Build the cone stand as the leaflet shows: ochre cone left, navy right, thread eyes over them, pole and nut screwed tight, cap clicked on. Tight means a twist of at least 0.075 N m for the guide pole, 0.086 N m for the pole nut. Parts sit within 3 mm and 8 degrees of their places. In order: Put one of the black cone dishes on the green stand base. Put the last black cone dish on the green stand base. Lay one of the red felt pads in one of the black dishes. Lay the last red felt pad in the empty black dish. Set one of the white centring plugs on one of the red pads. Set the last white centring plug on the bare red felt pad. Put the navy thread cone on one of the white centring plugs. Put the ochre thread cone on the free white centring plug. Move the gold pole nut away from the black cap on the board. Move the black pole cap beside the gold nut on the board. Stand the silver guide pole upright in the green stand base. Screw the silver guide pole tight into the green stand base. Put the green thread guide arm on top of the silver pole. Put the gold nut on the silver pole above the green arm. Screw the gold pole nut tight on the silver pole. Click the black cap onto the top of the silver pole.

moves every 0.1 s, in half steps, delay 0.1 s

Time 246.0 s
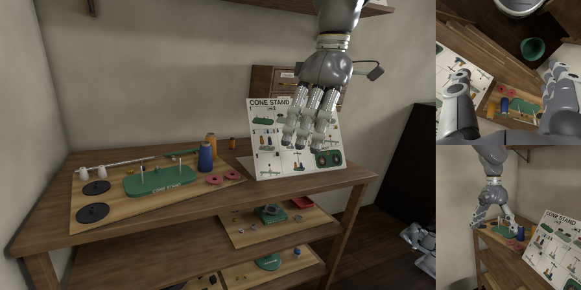C523 R555538367500600500441500419152t500408676i530590678m500590678r470590678e617419308

hold
Ri500503499r500503499
Ri500513494r500513494
Ri500520490r500520490
Ri500528482r500528482
Ri500522485r500522485
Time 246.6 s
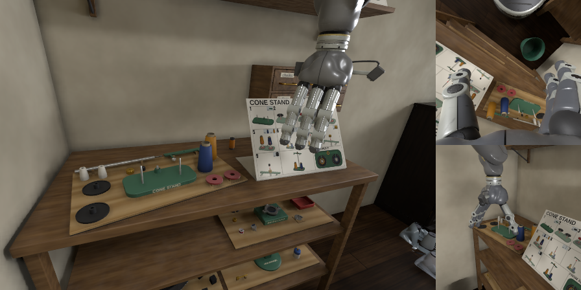C523 R555538367500600500441500419152t500408676i530605672m500590678r470605672e617419308

Ri500515489r500515489
Ri500508494r500508494
hold
Rt500501500m500499500
R496492489t500509500m500491500
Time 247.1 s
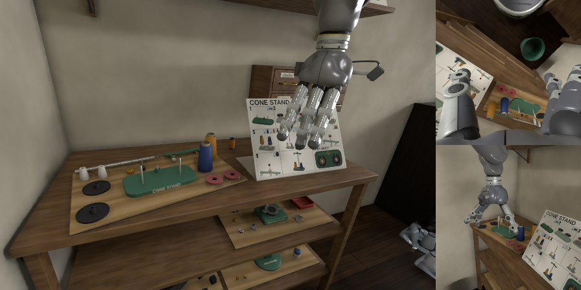C523 R555538367500600500441500419152t500407676i530624657m500590678r470624657e617419308

R489478468t500512500m500488500
R478472442t500511500m500489500
R470474419t500509499m500490499
R468482414t500508499m500489499
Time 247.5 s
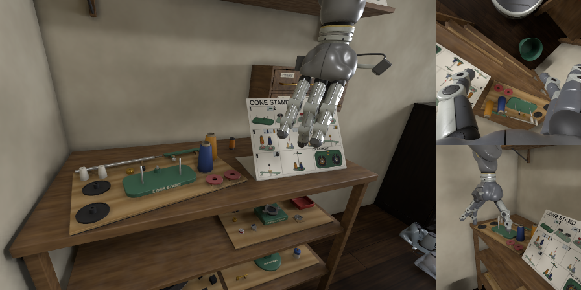C523 R553534360500600500441500419137t500418676i530624658m500578679r470624658e618417304

R471490423t500507500m500489500
R478500444t500507500m500488500
R485510463t500507500m500488500
R491510480t500508500m500488500
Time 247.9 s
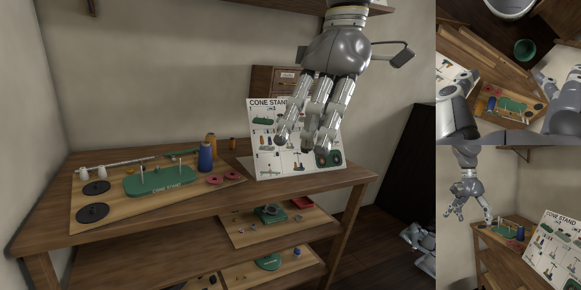C523 R546532344500600501441500419116t500426676i530624658m500566678r470624658e620415297

R497504492t500508500m500488500
Rt500508500m500488500
Rt500509500m500488500
Rt500509500m500488500
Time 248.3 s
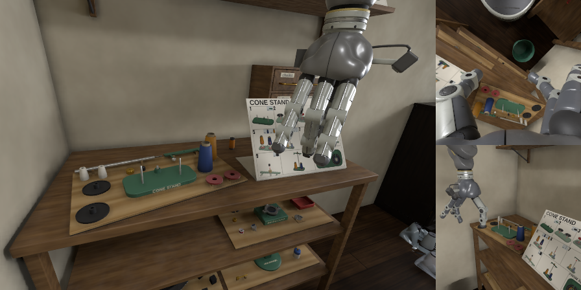C523 R545533341500600500441500419094t500434676i530624658m500551678r470624658e620415297

Rt500510500m500488500
R500500500t500510500m500488500 B500500498
Rt500509500m500488500 B500500489
Rt500511500m500488500 B500500476
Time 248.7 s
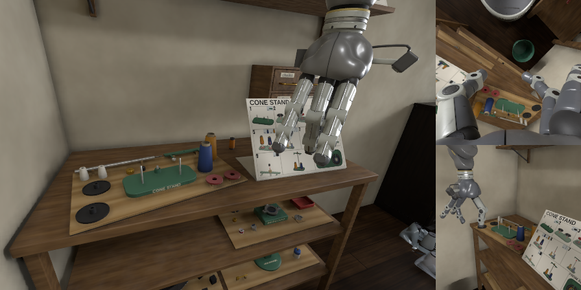C523 R545533341500600500441500420070t500444676i530624658m500537678r470624658e620415297

Rt500511500m500495500 B500500471
Rt500512500m500495500 B500500478
Rt500512500
Rt500513500 B500500498
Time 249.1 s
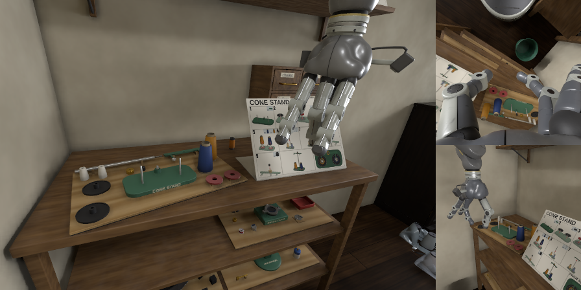C523 R551533349500600500435500424049t500456676i530624658m500528678r470624658e621415299

Rt500513499 B500500499
Rt500506498i500500499m500491497r500500499 B500500496
Rt500504499i500501499m500499500r500501499 B500500494
Rt500504499i500501499m500495499r500501499 B500500493
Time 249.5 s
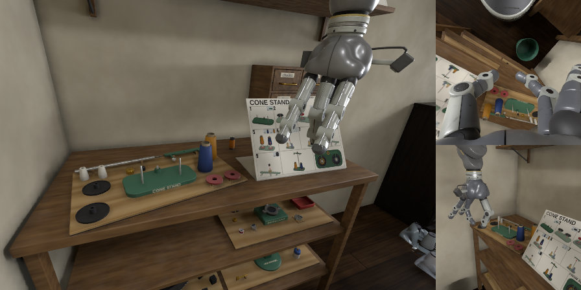C523 R551533349500600500435500424032t500469676i530623658m500524678r470623658e622415300

Rt500510498i500499500m500489497r500499500 B500500491
Rt500500501i500503497m500501500r500503497 B500500490
Rt500500501i500505496m500506501r500505496 B500500489
Ri500508493r500508493 B500500488
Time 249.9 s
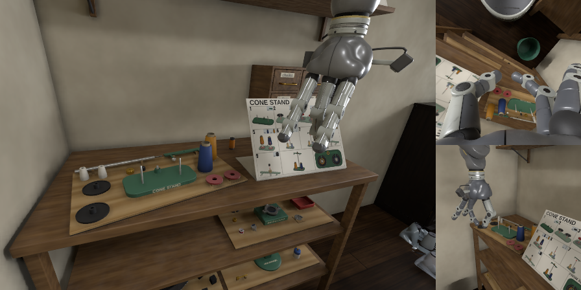C523 R553533352500600500433500426018t500475674i530619662m500516676r470619662e622415300

Ri500505496r500505496 B500500486
Rm500502501 B500500485
B500500485
B500500484
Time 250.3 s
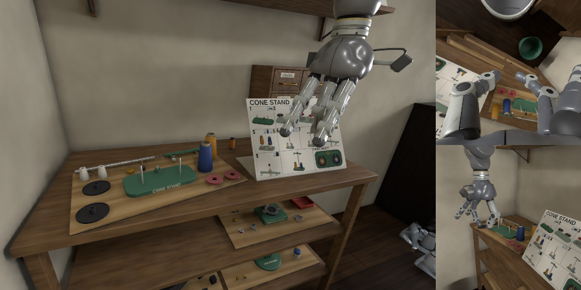C523 R557533356500600500430500429029t500472676i530625657m500525678r470625657e624415302

B500500483
B500500483
B500500483
B500500483
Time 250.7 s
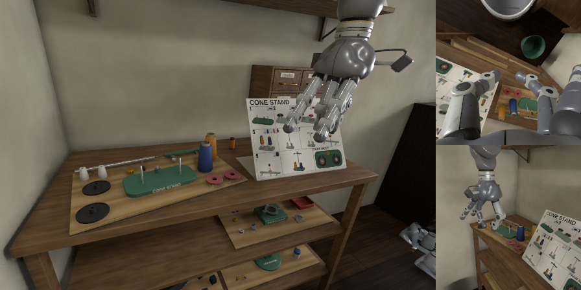C523 R561533361500600500426500433030t500472676i530625657m500525678r470625657e625415303

B500500483
B500500483
B500500483
B500500483
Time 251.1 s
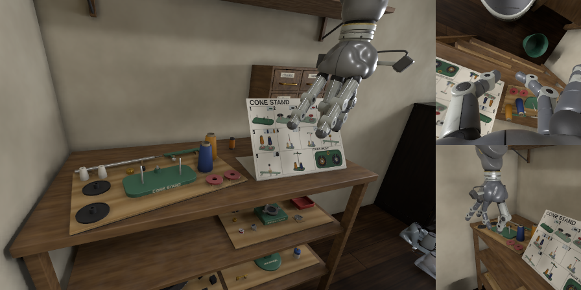C523 R566533365500600500423500437030t500472676i530625657m500525678r470625657e627415304

B500500483
B500500484
B500500485
B500500486
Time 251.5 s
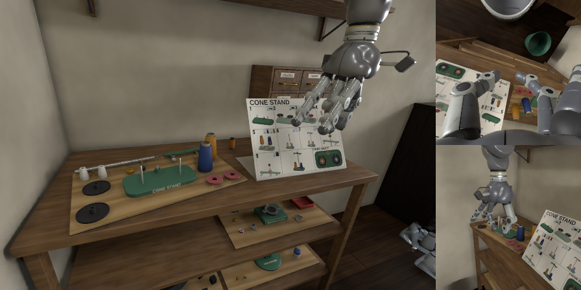C523 R571533370500600500420500441030t500472676i530625657m500525678r470625657e629415306

B500500487
B500500488
B500500489
B500500490
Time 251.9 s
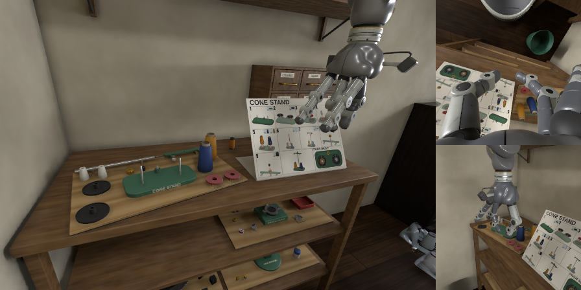C523 R575533373500600500417500444030t500472676i530625657m500525678r470625657e630415307

B500500492
B500500493
B500500494
B500500496
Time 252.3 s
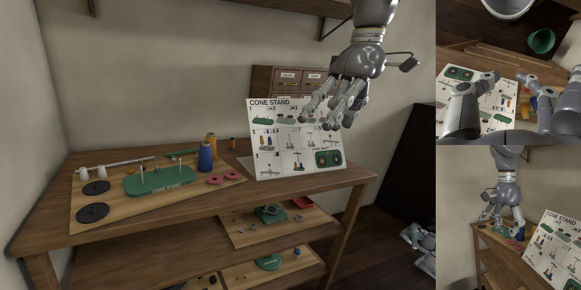C523 R578533375500600500416500446030t500472676i530625657m500525678r470625657e631415307

B500500498
hold
hold
hold
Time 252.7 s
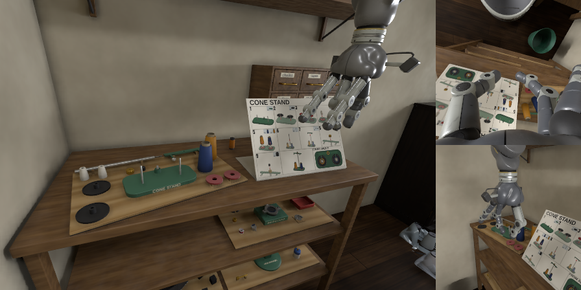C523 R578533376500600500415500447030t500472676i530625657m500525678r470625657e631415307

hold
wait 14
B492500500
B477500499
B462500498
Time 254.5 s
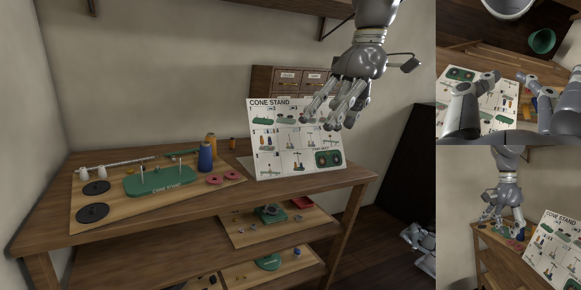C523 R579533374500600500415500447030t500472676i530625657m500525678r470625657e632415306

B453500497
B452500497
B457500497
B467500498
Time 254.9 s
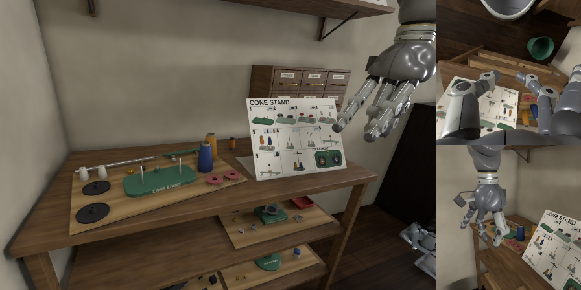C523 R591533357500600500415500447030t500472676i530625657m500525678r470625657e642415291

B482500499
B496500495
B504500484
B508500470
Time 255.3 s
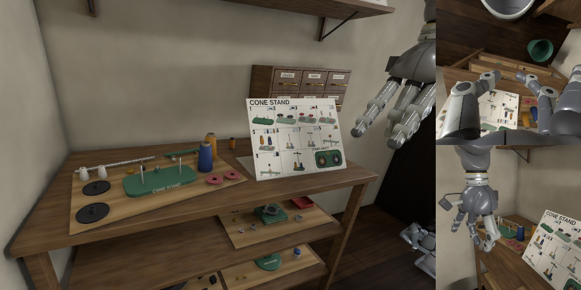C523 R596533353500600500414500449030t500472676i530625657m500525678r470625657e647415283

B510500456
R503500501 B512500445
B514499436
R503500501 B515499430
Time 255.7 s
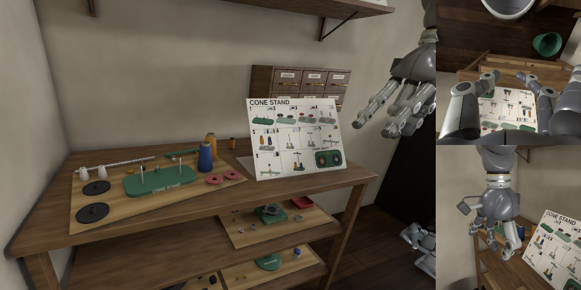C523 R610533366500600500408500461030t500472676i530625657m500525678r470625657e650415289

B515499428
B515499430
B515499434
B513499441
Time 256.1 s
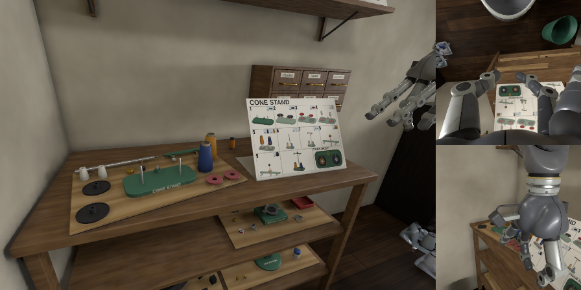C523 R634533382500600500402500482030t500472676i530625657m500525678r470625657e656415298

B511499450
B508500463
B505500476
R497500499
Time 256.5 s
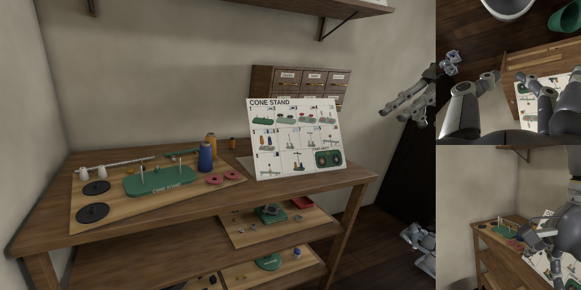C523 R651533389500600500400500496030t500472676i530625657m500525678r470625657e662415304

B502500502
R497500499 B506500512
B510500521
B514500529
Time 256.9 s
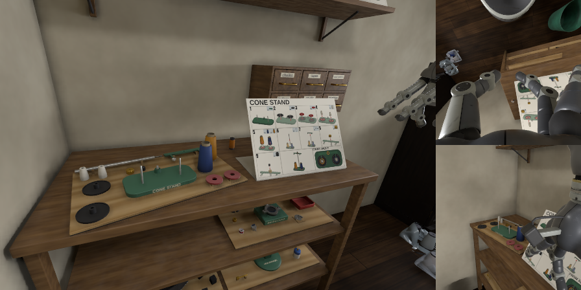C523 R649533391500600500400500495030t500472676i530625657m500525678r470625657e662415305

R498500501 B518501536
B522501543
R498500501 B525501549
B528501555
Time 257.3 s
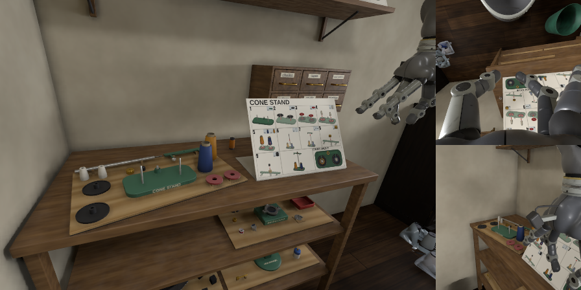C523 R633533397500600500401500483030t500472676i530625657m500525678r470625657e657415313

B532502562
R498500501 B534502567
B536502571
B538503574
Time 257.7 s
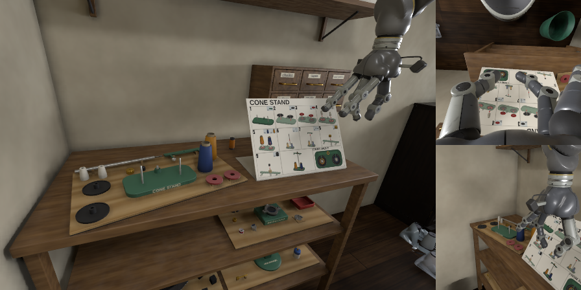C523 R606533403500600500406500465030t500472676i530625657m500525678r470625657e646415324

B540503578
R497500499 B541503578
B542503580
B542503581
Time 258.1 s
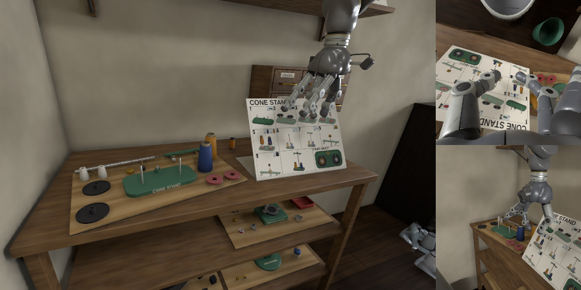C523 R571533402500600500418500443030t500472676i530625657m500525678r470625657e630415336

B541503581
B541503581
B540503578
B539503575
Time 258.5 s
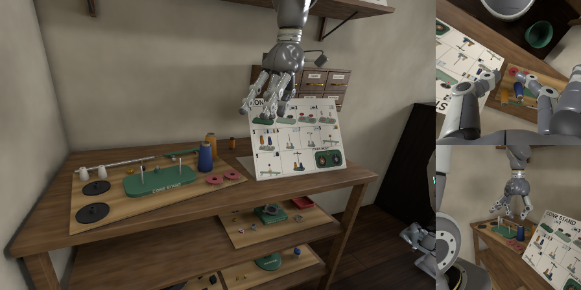C523 R537533393500600500434500424030t500472676i530625657m500525678r470625657e610415343

R500500500 B537503571
B534503567
B532503562
B529502555
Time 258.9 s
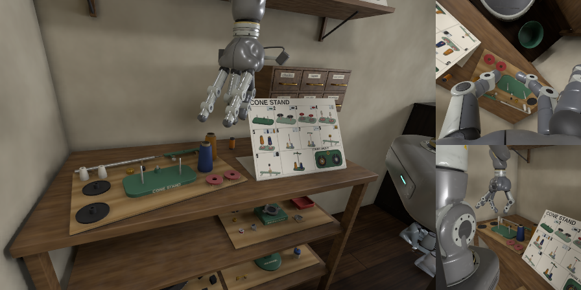C523 R509533378500600500453500412030t500472676i530625657m500525678r470625657e591415345

B526502549
R501500502 B523502543
B519501536
B515501528
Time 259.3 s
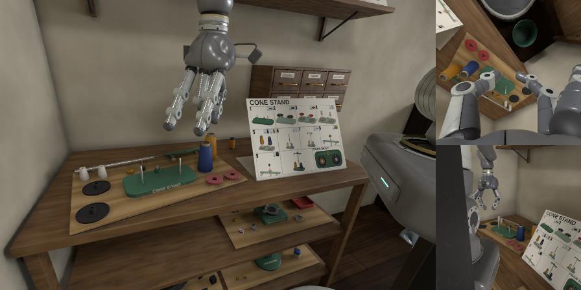C523 R492533365500600500466500406030t500472676i530625657m500525678r470625657e577415345

B511501522
R503498501 B507501515
hold
hold
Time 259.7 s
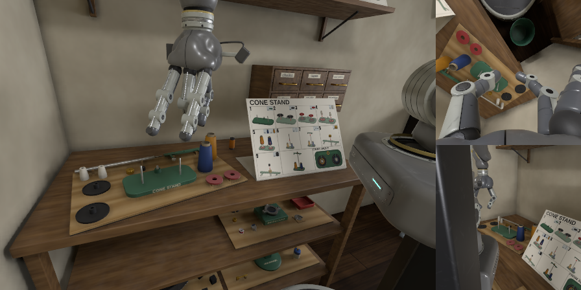C523 R486533360500600500471500404030t500472676i530625657m500525678r470625657e571415344

hold
hold
hold
hold
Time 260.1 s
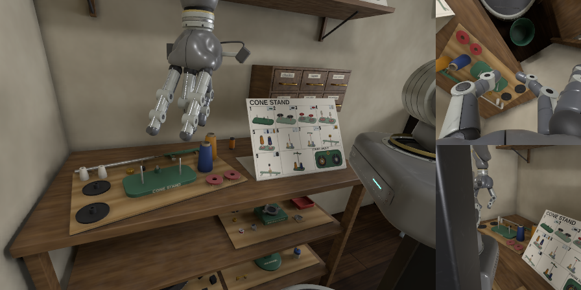C523 R486533360500600500471500404030t500472676i530625657m500525678r470625657e571415344

R474508498 B500500500
R443522495
R417546493
R406562493
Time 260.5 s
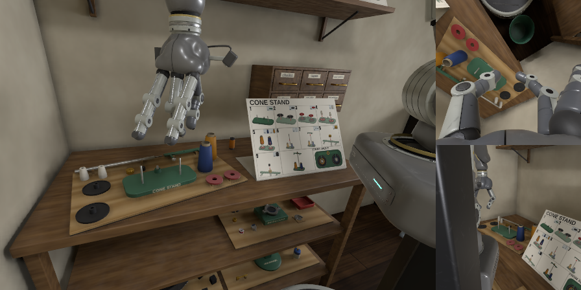C523 R478536359500600500471500404030t500472676i530625657m500525678r470625657e565417345

R402570492
R401574490
R402574492
R400572493
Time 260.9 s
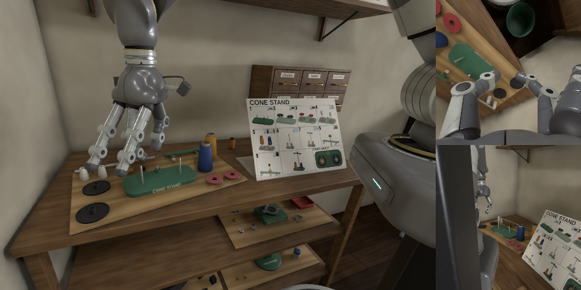C523 R457552357501600500471500404030t500472676i530625657m500525678r470625657e543429350

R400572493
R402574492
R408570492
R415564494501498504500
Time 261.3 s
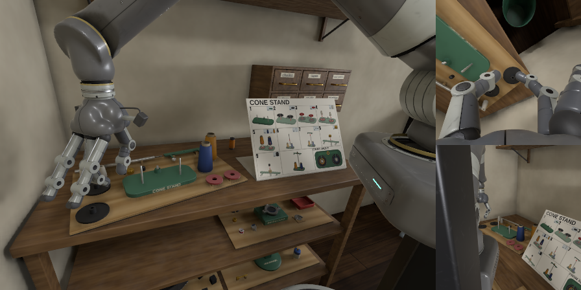C523 R435568356502600500471500404030t500472676i530625657m500525678r470625657e523448352

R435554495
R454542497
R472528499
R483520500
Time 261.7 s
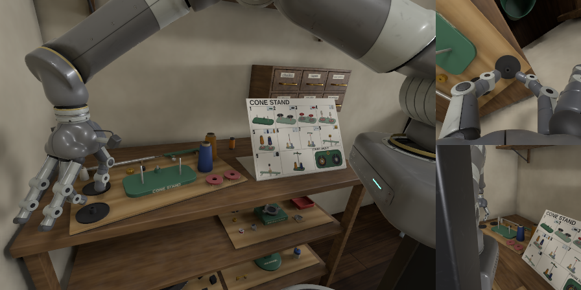C523 R423579355501600500472500404030t500472676i530625657m500525678r470625657e511465351

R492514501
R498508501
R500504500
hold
